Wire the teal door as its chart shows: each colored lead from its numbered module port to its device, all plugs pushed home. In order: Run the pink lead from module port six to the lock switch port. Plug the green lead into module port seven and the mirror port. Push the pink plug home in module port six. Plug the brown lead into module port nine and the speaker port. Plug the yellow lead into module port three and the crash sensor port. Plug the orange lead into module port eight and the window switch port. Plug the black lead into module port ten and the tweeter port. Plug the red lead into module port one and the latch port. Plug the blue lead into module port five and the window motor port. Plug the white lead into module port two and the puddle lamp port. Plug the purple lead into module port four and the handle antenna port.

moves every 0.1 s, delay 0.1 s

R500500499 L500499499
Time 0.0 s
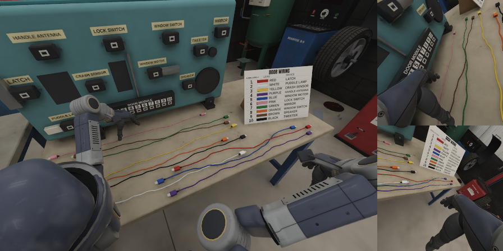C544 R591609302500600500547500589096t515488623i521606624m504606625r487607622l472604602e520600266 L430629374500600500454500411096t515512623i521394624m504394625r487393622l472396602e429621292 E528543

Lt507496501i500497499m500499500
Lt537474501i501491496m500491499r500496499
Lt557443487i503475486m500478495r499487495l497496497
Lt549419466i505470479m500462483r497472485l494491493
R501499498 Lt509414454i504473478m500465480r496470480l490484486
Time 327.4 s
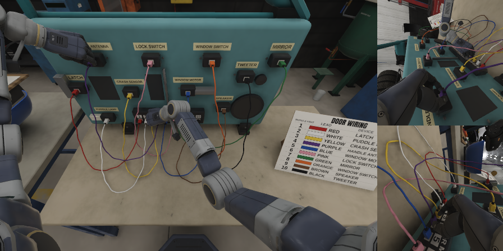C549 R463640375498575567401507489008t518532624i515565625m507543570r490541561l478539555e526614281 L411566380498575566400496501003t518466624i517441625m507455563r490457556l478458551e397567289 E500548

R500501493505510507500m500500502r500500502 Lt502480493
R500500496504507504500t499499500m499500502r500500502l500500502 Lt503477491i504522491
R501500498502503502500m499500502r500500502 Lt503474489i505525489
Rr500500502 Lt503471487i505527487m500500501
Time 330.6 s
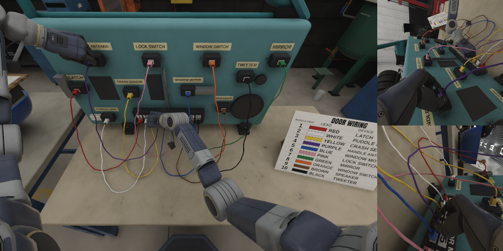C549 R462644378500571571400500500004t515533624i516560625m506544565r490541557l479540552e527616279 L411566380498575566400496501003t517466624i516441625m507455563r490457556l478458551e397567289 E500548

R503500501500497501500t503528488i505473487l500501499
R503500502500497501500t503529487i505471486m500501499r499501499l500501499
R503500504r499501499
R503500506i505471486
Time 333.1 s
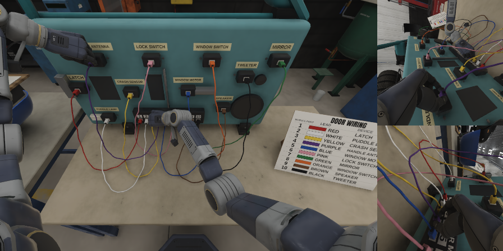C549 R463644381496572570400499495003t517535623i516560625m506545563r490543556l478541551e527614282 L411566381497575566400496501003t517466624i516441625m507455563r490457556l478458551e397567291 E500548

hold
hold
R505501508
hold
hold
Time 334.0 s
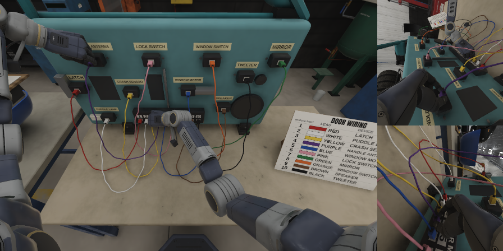C549 R463644380496571570400499496003t516535623i516560625m506545563r490543556l478541551e528615281 L411566380498575566400496501003t517466624i516441625m507455563r490457556l478458551e397567290 E500548

Lt503470487i506529486
hold
R501499498
hold
Rt505528488
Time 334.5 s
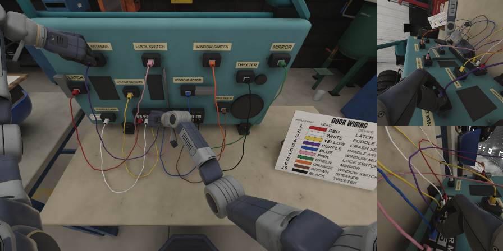C549 R463644379496571570400499496003t515535623i516560625m506545563r490543556l478541551e528615280 L411566380498575566400496501003t517466624i516441625m507455563r490457556l478458551e397567289 E500548

R501499499
R501499500
R501499501 L501499500
R501499502t503522492i504478491 Lt501477491i504522491
Rt501508498i501492498 Lt500492498i501508498
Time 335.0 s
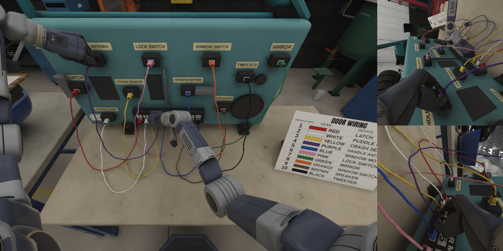C549 R463644380496571570400499496004t516534624i516560625m506545563r490543556l478541551e527615281 L411566380498575566400496501003t517466624i516441625m507455563r490457556l478458551e397567290 E500548

Rt500499500i500501500 Lt500501500i500499500
Rt500498500i500502500 Lt500502500i500498500
Rt500498500i500502500 Lt500503500i499497500
Lt500504500i500497500
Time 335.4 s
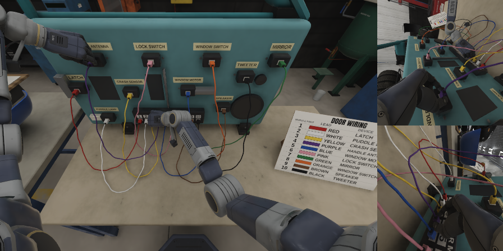C549 R463644380497571570400499496007t516532624i516562625m506545563r490543556l478541551e527615281 L411566381497575566400496501008t517469624i515438626m507454563r490457556l478458551e397567289 E500548

hold
Ri499501500 Lt499502500m500502503r500500503l500501503
Rt499499500 Lm500501504r500501504
R501498498 L501498497t498500500m499501507r500502507l501502506
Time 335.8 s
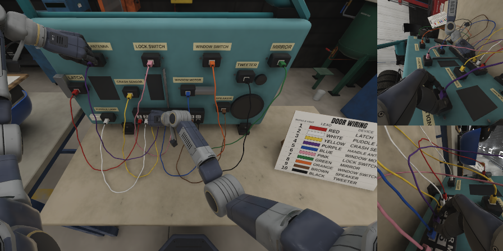C549 R463644380497571570400499496007t516532624i515563625m506545563r490543556l478541551e527615281 L411566380497575566400496501011t517472624i516435626m507456565r490458558l478459553e397567289 E500548

R501496496t499498499 L501497495l500501503
R501494492 L502494492i499499500m500500502r499499503
R501493490t500499500m500500502r500499501l500499501e497504493 L502492490m500500502r500500502l500500502
R501492490m500501504r500499504l501498503 L501492490m500500502r500500502
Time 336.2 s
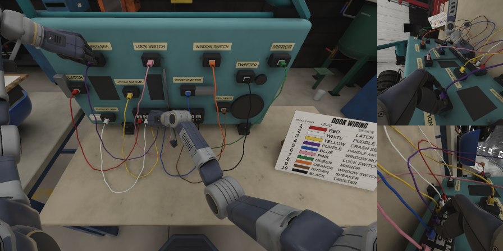C549 R463642378496571570400499496009t515530623i515563625m506545563r490542556l478541551e527616278 L411564378497575566400496501012t515472624i515434626m506456570r490458564l478460556e396568288 E500548

R500493492t500500501m500499505l501498505 L501493492
R501496495m500498508r500499507 L501496495m500500502r500501501l500500502
Lm500500502r500501501
Rm500501503r500499504l500500502 Lm500500502
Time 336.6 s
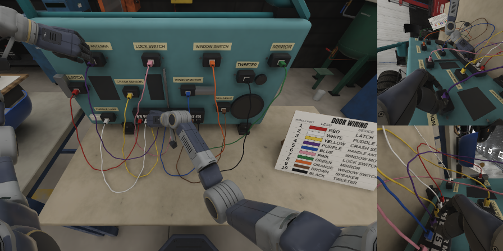C549 R463640376497571570400499496009t515530624i515564625m507543571r490541564l479539556e527617277 L410562376497575566400496501012t515472624i515434626m506457573r490460566l478460559e395567288 E500548

Rm500500502
Rm500500502r500500501l500500502
Rr500500501
Rl501500502
R500498499
hold
L501498498
